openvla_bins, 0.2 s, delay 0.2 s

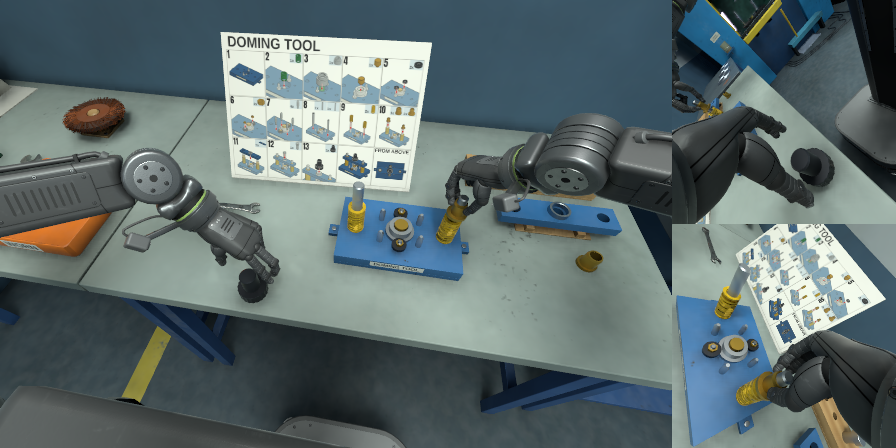R 214 -36 544, 0 59 80, -48 -71 52, 16, tips 13 23 104, 20 52 105, 5 51 105, -8 35 47, -18 35 43. L -150 74 531, 0 59 80, -96 -24 17, 78, tips 12 6 105, 20 -84 106, 6 -84 106, -8 -34 55, -18 -33 50. Base. Head 9 53. Camera 549, 0 -60 -80

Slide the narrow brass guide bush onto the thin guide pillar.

128 128 128 128 128 128 4 128 128 128 128 128 128 128 128 128 128 128 128 128 128 128 128 128 128 128 128 128 248 128 128 128 128 128 128 128 128 128 128 128 128 128 128 128 128 128 128 128 128
